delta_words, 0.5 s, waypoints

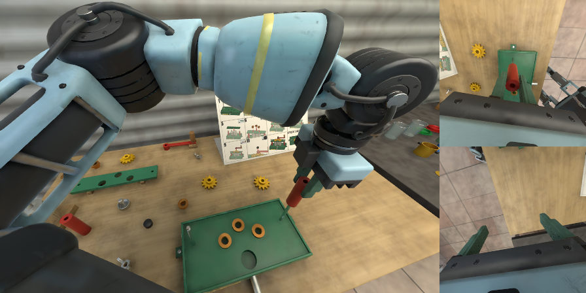R 440 167 159, 0 100 -1, -23 1 97, 110. L 179 268 180, 0 100 0, 6 0 -100, 25. Base. Head 17 41. Camera 475, 0 66 75, 100 0 0

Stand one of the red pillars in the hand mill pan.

R right 0 L down 36 close 25 B500500500
